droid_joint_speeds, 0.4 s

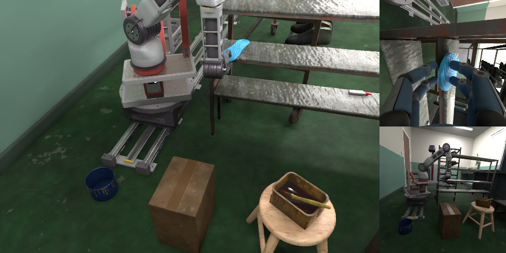R joints -46 45 134 -111 -71 1, 337 365 546, -86 37 -34, -32 13 94, 23, tips 19 -18 147, 18 21 147, -18 21 147, -18 -19 147. Torso joints 54. Base. Camera 1564 101 1228, -75 4 -66, 11 99 -7

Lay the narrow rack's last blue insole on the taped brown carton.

[-0.01, -0.04, 0.01, 0.00, -0.01, 0.03, 0.94, 0.000, 0.017, 0.000, 0.000, -0.013, 0.001, 0.000, -0.012, 0.001, 0.000, 0.018, 0.000, 0.000, 0.000, 0.000, 0.000]
